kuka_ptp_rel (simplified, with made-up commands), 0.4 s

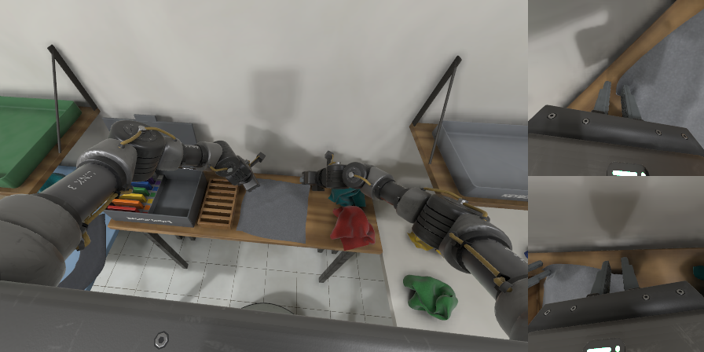R joints 48 18 -75 57 -28 -19 91, 657 -107 23, 47 36 -81, 23 -93 -29, 20. L joints 68 11 -118 63 -26 -22 82, 640 104 23, 47 -15 -87, -76 -57 -31, 19. Torso joints 893. Base. Head 6 54. Camera 123 7 779, 58 6 -81, 10 -99 0

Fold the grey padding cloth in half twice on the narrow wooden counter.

R: PTP_REL {A1 0.13, A2 1.34, A3 0.48, A4 1.21, A5 -0.73, A6 0.11, A7 0.10}
L: PTP_REL {A1 0.62, A2 0.77, A3 0.24, A4 0.84, A5 -0.38, A6 0.12, A7 -0.07}
